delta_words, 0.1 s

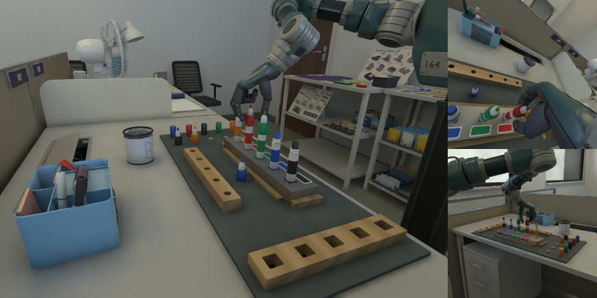R 77 169 677, 1 100 0, -100 1 7, 33, tips 15 22 124, 24 70 125, 6 71 125, -10 40 66, -21 39 59. Base. Camera 304, 1 36 93, 100 -3 0

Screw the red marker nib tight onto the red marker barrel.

R away 2 ccw 28t500500500i500500501m500500500r500500499l500500500 B500500500
